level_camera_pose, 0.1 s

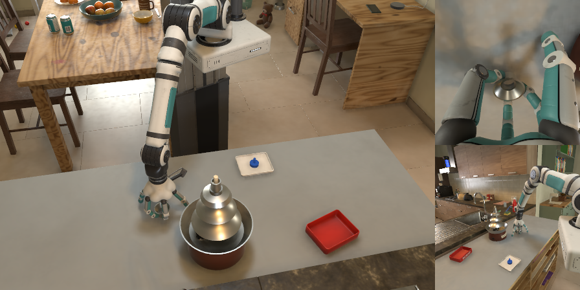R -194 1064 846, -1 100 -7, -23 -7 -97, 28, tips 0 -21 145, 89 -29 145, 14 18 146, -12 18 145, -89 -29 145. Base. Camera 1096, 0 67 74, 100 0 0
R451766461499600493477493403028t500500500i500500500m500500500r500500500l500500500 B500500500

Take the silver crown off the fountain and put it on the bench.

R451770461499600493477493403013t501524484i499500500m482479483r516485488
